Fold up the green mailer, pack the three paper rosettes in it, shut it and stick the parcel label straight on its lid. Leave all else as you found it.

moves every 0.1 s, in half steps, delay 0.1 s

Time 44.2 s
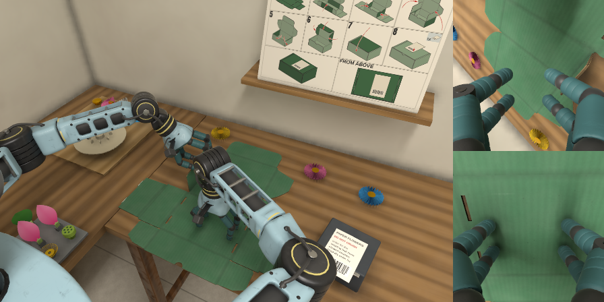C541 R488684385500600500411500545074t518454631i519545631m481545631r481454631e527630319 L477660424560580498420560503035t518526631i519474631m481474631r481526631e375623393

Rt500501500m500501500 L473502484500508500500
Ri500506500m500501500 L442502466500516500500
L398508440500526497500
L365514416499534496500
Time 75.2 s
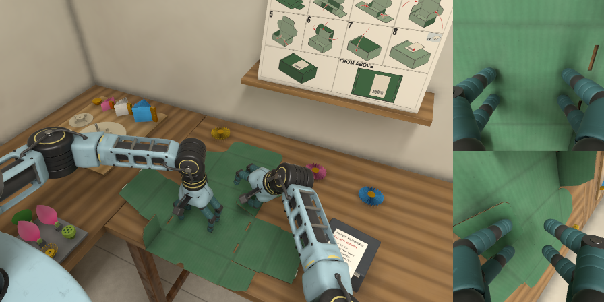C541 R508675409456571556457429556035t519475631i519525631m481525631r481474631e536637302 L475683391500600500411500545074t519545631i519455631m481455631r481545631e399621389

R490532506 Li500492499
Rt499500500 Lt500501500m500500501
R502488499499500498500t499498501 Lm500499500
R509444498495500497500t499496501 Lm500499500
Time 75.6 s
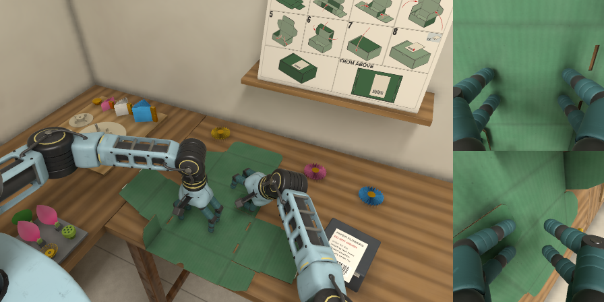C541 R506679409456571556457429556031t519478630i519525631m481525631r481476631e535640303 L475684391500600500411500545079t519546631i519451631m481456631r481546631e399621389

R523406493489500491500t500496501 Li500503500
R538390483483500486500t500497501 Li500506501m500498501
R540410482481500484500t500499501 Lr500499500
R529446488 Li500506501
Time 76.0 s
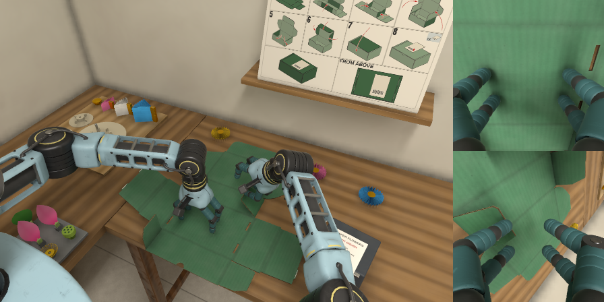C541 R510665407460576551453435560035t518474631i519525631m481525631r481475631e537633304 L475684391500600501411499545080t519546631i519449631m481456630r481546631e400621388

Rt500501500 Li500506500m500497501
Li500507500
R500498500 Lt500499500i500507500
Lm500496501
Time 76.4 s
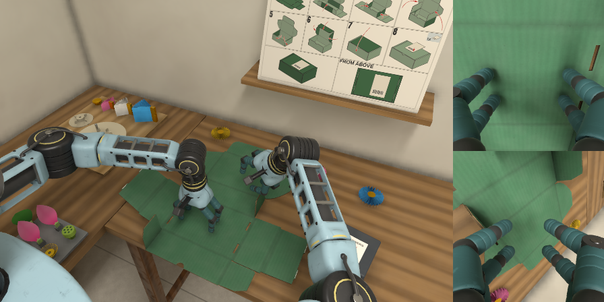C541 R513660406463580548451439563035t518474631i519525631m481525631r481474631e538629305 L475684391500600500411500545076t519546631i519453631m481456631r481546631e399621389

Li500505501
Lt500499501m500496501
R499502498 Lm500496501r500499501
R502502472500494500500 Lm500495501
R506504437500486500500
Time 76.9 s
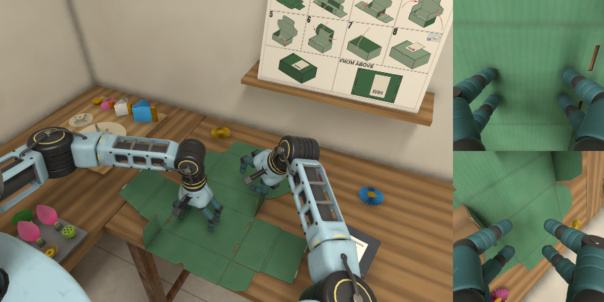C541 R513660406463580548451439563035t518474631i519525631m481525631r481474631e538629305 L475684391500600500411500545075t519546631i519454631m481456631r481546631e399621389

R512508387501474502500
R512514345501466502500
R506526319500460503500
R495542310498458501500 Lm500494501
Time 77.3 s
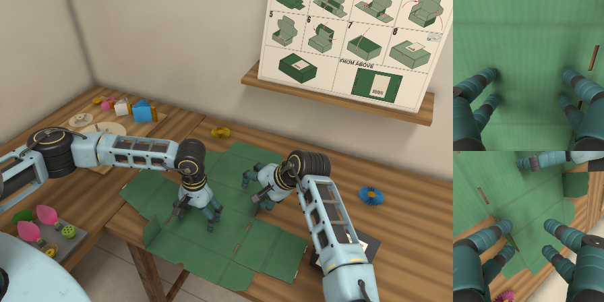C541 R515661390458579544444439556035t518474631i519525631m481525631r481474631e543630291 L475683391500600500411500545074t519546631i519455631m481456631r481546631e399621389

R480562317498460501500 Lm500494500
R471578330498462501500
R464584362497470503500 Lm500493500
R464578399496478501500 Lt500499501i500502501
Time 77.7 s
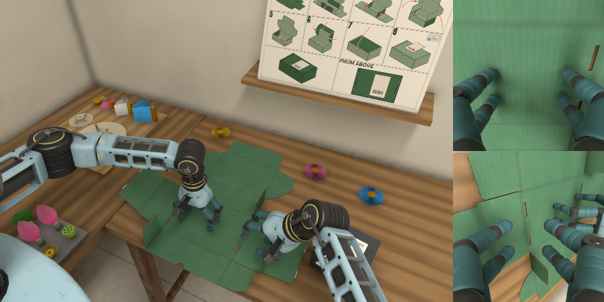C541 R512670359449579535433438542035t518474631i519525631m481525631r481474631e546626265 L475683391501600500411500545074t519546631i519456631m481456632r481546631e399621389

R463556445496486501500
R465532480
R474512501 Li500502500m500493499r500499500
R485498505
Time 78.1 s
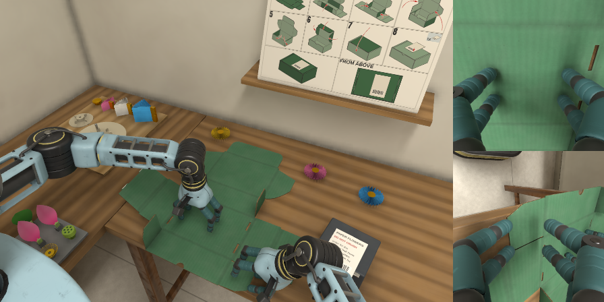C541 R506680347445579528430438536035t518474631i519525631m481525631r481474631e545623257 L475683391500600500411500545074t519545631i519455631m481455632r481545631e399621389

R488486505r500501500 Li500501500m500492499
R490474506
R487464506501500502500t501503499 Lm500497500
R484458509t501504499r500504499 Lt500499500
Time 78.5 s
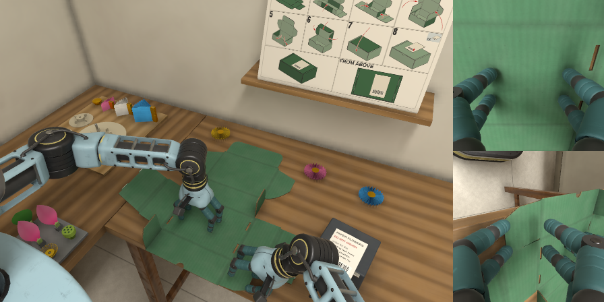C541 R505678347446579527429439536038t518471632i519525631m481525631r481471632e545623258 L475684391499600500411499545074t519546631i519456631m481449631r481546631e400621388

R478456511t501503499i500499500m500498500r500503499 Lt500496500i500505501m500508501r500493500
R470456515t500506499i500494499m500493498r500508498 Lt500492500i500511500m500514501r500487500
R465460517t500507499i500491498m500491498r500510498 Lt500491500i500512500m500516501r500486500
R466468519t500508499i500491498m500491498r500511498 Lt500492500i500510500m500513500r500488500
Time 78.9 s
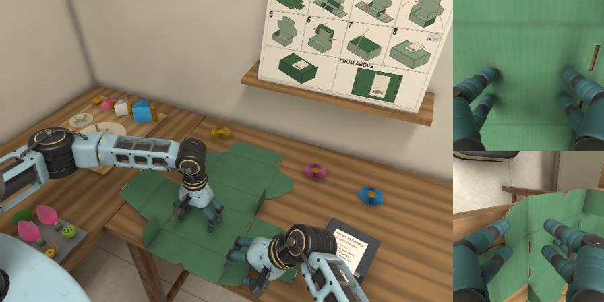C541 R503671348446579528429439536036t519472631i519524631m481523631r481472631e546622258 L475684391500600500411500545074t519546631i519456631m481450631r481546631e399621389

R501500502t500508499i500492498m500493498r500511498 Lt500494501i500506501m500510501r500492501
R541534481t500497501i500507501m500508501r500496501 Lt500496501i500503501m500508501r500496501
R554566474i500509502 Lt500498501i500502501m500505501r500498501
R541580481t500493501 Lt500499500i500501500m500504500r500499500
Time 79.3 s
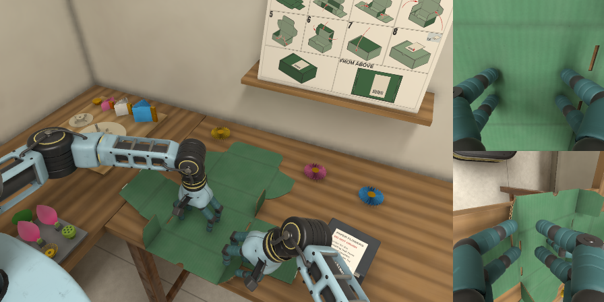C541 R502669348445579528429439536020t519480630i519516629m481516629r481482629e546622259 L475684391500600500411500545070t519544631i519458631m481454631r481542631e399621389

R509564498t500498500 Lt500499500i500500501m500503500r500500501
R484536509 Lt500499500
R475500514501500502500 Li500499501m500502501r500500501
R478474511502500506500 Lt500500501r500501500
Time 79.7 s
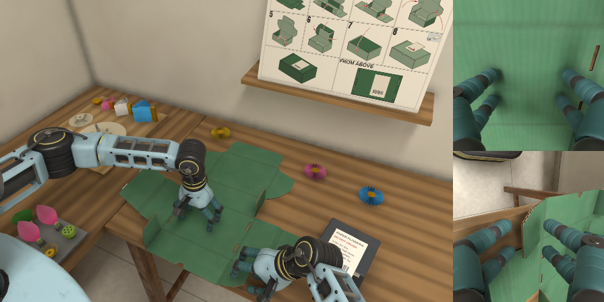C541 R506680346445578528430438535035t519474631i519525631m481525631r481475631e545623257 L475684391500600500411500545070t519545631i519458631m481455631r481543631e399621389

R476452512505500509500 Li500498500m500501500
R470440515506500513500
R454440523507500515500
R441448532506500513500
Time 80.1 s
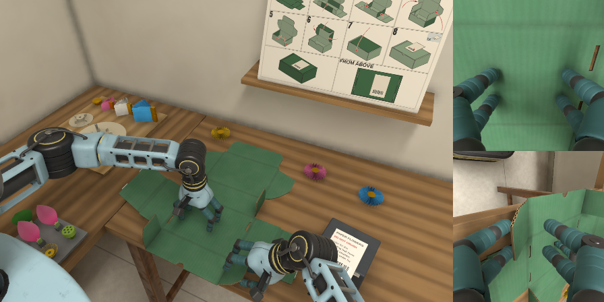C541 R502674348441575530433434534035t519474631i519525631m481525631r481474631e545623258 L475684391500600500411500545070t519545631i519458630m481455631r481543631e399621389

R428468538
R422490541e503530553
R422516541
R426536537501500502500r500501500
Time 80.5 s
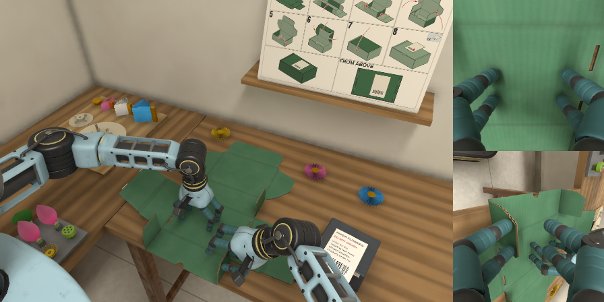C541 R491667354437571532437430532035t519474631i519525631m481525631r481474631e546627264 L475684391499600500411499545070t519545631i519458630m481455630r481543631e400621388

R439550531
R454558523
R470552515r500501500
R482540507
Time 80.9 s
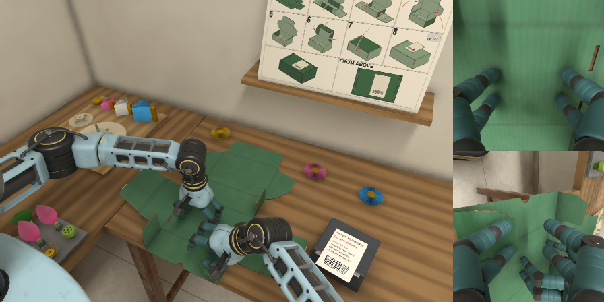C541 R480674359437571532437429532035t519474631i519525631m481525631r481474631e545633272 L475684391499600500411499545070t519545631i519458630m481455630r481543631e400621388

R491524505
R496510501t500499501
R500472500497500497500r500496501
R509428495496500493500t500495502
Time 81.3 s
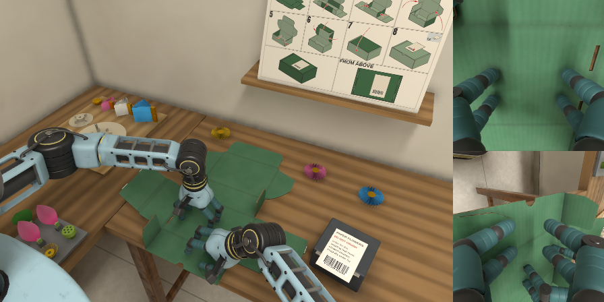C541 R479679360437571532437429532031t519478630i519525631m481525631r481478630e544635273 L475684391499600500411499545070t519545631i519458630m481455630r481543631e400621388

R526398488493500485500
R540394479489500478500t500497501r500499500
R535426483489500481500t500500499
R521458490t500501499
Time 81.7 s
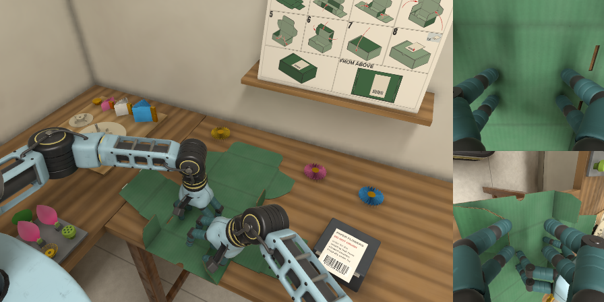C541 R482665358442576530432435534036t519473632i519525631m481525631r481474631e546630274 L475684391499600500411499545070t519545631i519458630m481454630r481543631e400621388

hold
hold
hold
hold
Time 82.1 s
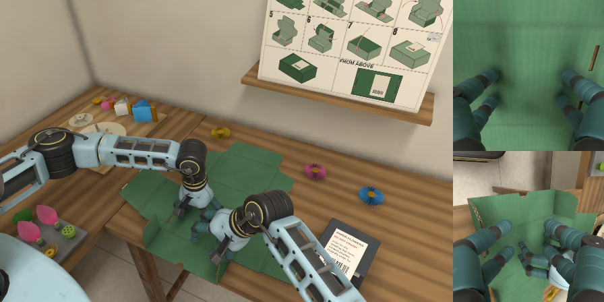C541 R485660357446580527429440536035t519474631i519525631m481525631r481474631e546627274 L475684391499600500411499545070t519545631i519458630m481454630r481543631e400621388

hold
R498502501
R498502504
R497502505
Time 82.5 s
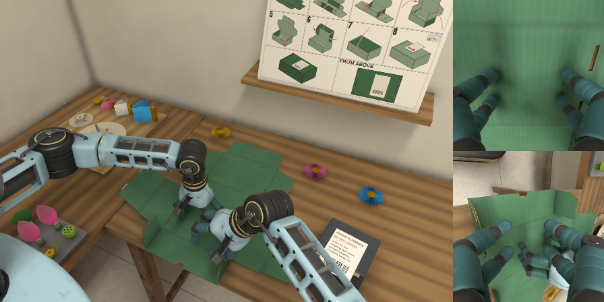C541 R485660357446580527429440536035t519474631i519525631m481525631r481474631e546627274 L475684391499600500411499545070t519545631i519458630m481454630r481543631e400621388

hold
hold
hold
R509500516498500491500t500491500i500509500m500509500r500491500
R524498535496500483500t500490500i500510500m500510500r500490500
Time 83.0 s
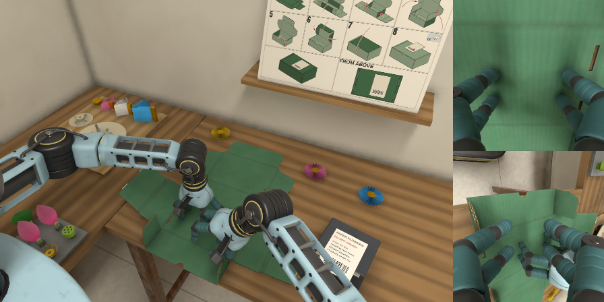C541 R485660357446580527429440536035t519474631i519525631m481525631r481474631e546628274 L475684391499600500411499545070t519545631i519458630m481454630r481543631e400621388

R542496559492500472500
R556494578489500462500
R564494590486500456500
R568494595487502454500
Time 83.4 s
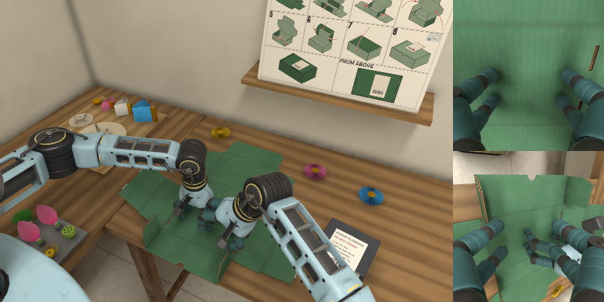C541 R491660365457587524422451538053t519465631i519534631m481534631r481465631e545628284 L475684391499600500411499545070t519545631i519458630m481454630r481543631e400621388

R568492595487502451500
R568494595487502451500
R567496593487502451500
R563506586487502454500
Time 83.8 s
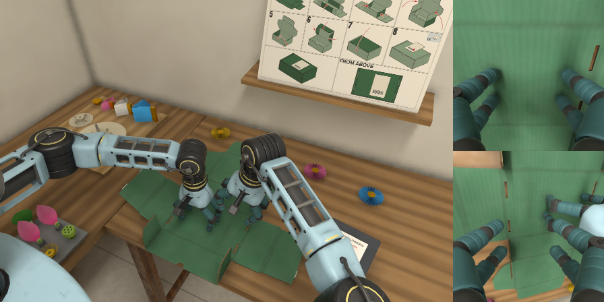C541 R504659380481597516412476541054t519464631i519535631m481535631r481465631e540624303 L475684391499600500411499545070t519545631i519458630m481454630r481543631e400621388

R549530566491500465500
R532558544496500477500
R517568523
R506564510
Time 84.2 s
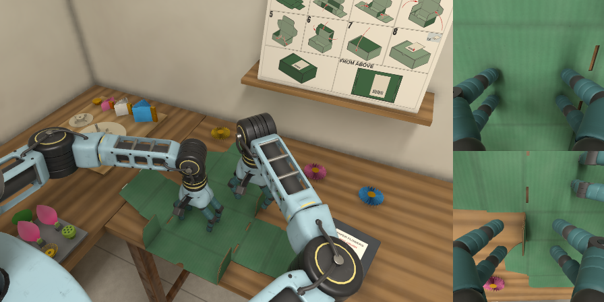C541 R513663392502600509409498542054t519464631i519535631m481535631r481464631e533621315 L475684391499600500411499545070t519544631i519458630m481454630r481543631e400621388

R501550504
R498534501
R500520500
hold
